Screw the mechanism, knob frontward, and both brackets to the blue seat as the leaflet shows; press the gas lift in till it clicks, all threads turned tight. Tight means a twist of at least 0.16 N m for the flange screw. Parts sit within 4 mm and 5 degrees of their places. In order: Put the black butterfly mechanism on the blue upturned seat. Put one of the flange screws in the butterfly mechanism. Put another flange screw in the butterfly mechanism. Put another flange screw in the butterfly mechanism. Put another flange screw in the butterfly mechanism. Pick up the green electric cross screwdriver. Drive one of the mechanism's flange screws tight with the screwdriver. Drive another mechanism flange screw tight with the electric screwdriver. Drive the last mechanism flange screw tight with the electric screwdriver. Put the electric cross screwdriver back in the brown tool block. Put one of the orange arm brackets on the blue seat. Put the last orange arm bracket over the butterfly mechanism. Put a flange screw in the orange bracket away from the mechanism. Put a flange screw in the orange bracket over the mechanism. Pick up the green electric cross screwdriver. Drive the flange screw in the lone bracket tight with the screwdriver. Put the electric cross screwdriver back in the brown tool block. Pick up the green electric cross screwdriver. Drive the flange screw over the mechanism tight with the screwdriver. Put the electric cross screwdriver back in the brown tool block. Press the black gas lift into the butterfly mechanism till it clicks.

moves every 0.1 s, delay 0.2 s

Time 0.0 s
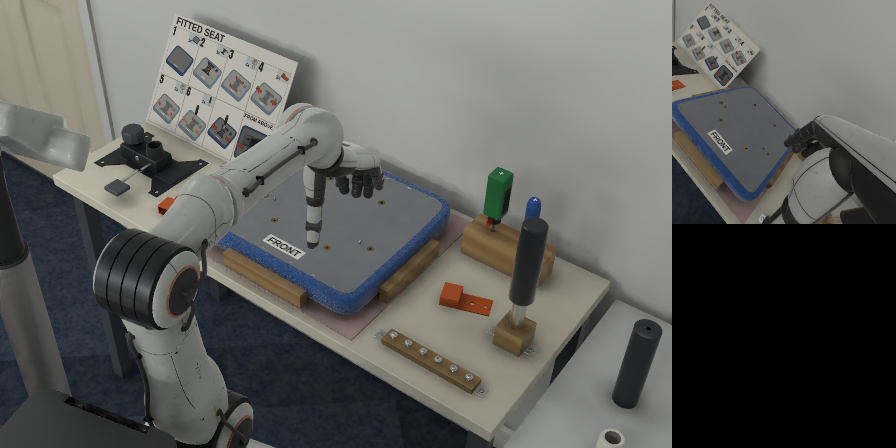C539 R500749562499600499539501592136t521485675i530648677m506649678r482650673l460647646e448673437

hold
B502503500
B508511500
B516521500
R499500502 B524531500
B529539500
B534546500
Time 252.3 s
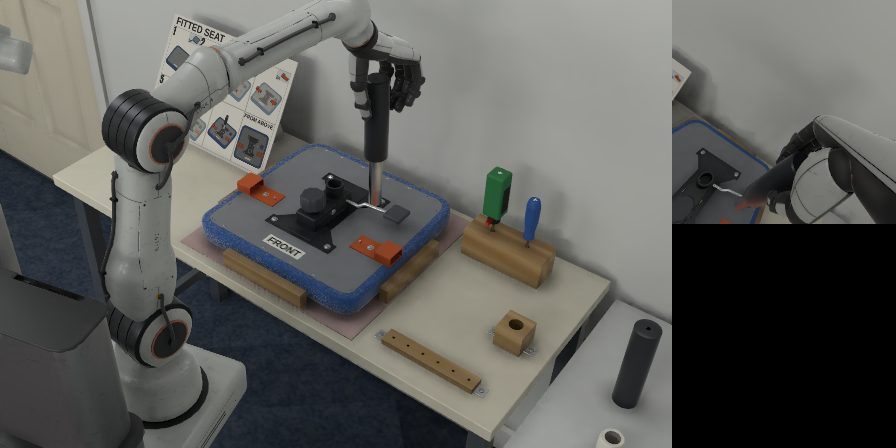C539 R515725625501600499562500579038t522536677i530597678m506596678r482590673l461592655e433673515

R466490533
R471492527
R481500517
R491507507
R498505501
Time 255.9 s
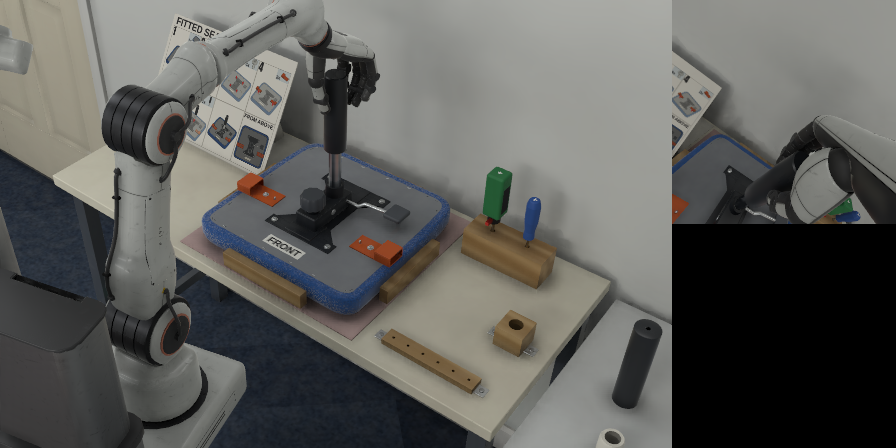C539 R500736639501600501561498580038t522537676i530597678m505596678r482590673l461592655e432673519

hold
hold
hold
R500508499
R500502499
R500496499
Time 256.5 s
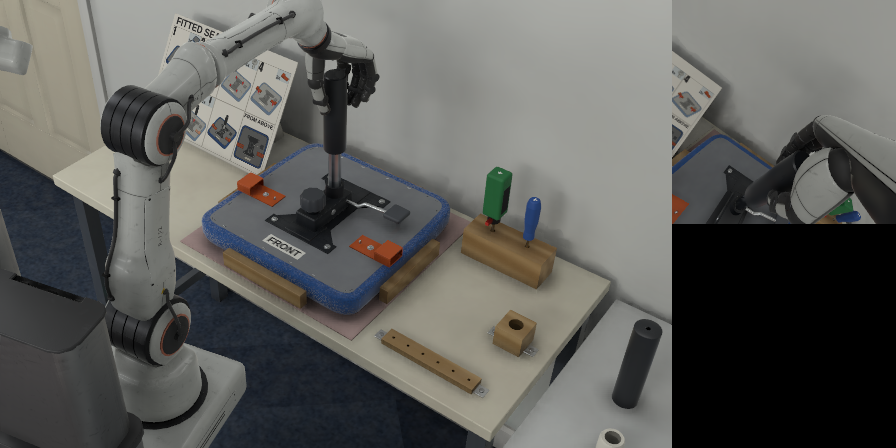C539 R500736639501600501561499580038t522537676i530597678m505596678r482590673l461592655e432673519

R500492498
R500491498
hold
hold
R500497499500500500500t501517496i499489498m501494498
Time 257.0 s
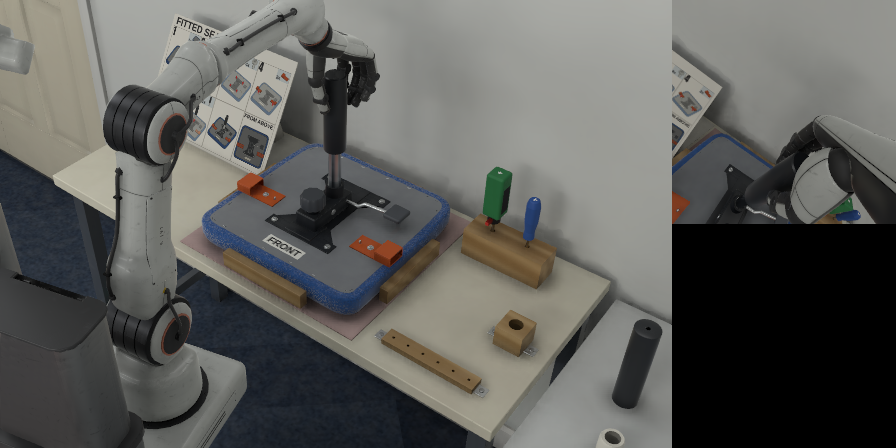C539 R500736639500600500561500580039t522537676i530597678m505596678r482590673l461592655e432673519

R500500499t500499500i500499500m500499500
R500501499i500501500m500501500r500501500l500501500
Rt500499500i500501500m500502500r500502500l500502500
Rt500499500i500502500m500502500r500503500l500503500
Rt500498500i500502500m500503500r500504500l500503500
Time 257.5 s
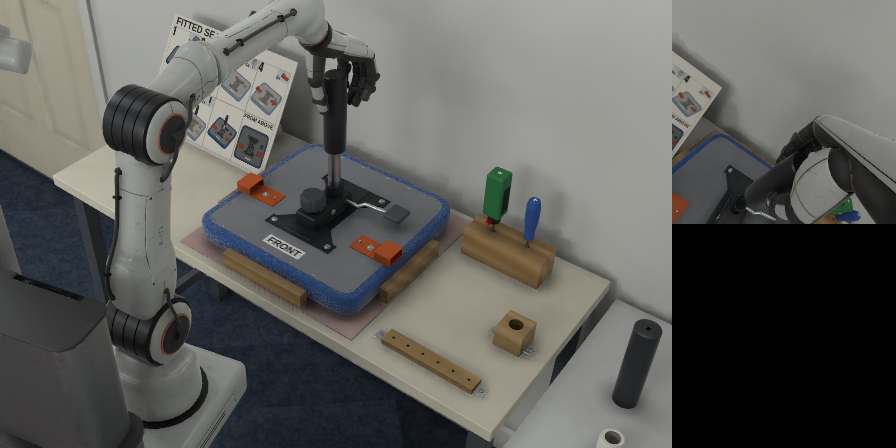C539 R500736639501600500561500580043t522534677i530599679m505598679r482591673l461593655e432673519

Rt500492499i500508499m500507499r500512500l500513500
R500498498t500488500i500512499m500512499r500513500l501517500
R500490498t500488500i500511499m500512499r500514500l501515500
R499479499i500506500r500511500l500510500
R499468499t500497500
